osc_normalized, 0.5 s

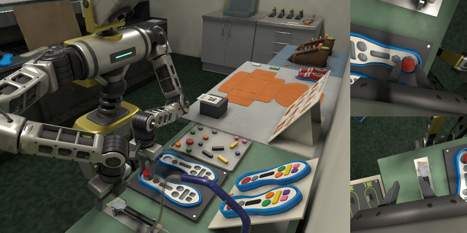R 326 -306 926, -29 -3 -96, -8 100 0, 50. L 279 -92 857, 0 0 -100, -100 -8 0, 34. Base. Camera 806 -603 1512, -53 68 -51, 79 61 -1

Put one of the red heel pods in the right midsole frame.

[0.000, 0.000, 0.000, 0.000, 0.000, 0.000, 0.09, 0.012, -0.005, -0.064, 0.000, 0.000, 0.000, 0.48, 0.000, 0.000, 0.000]
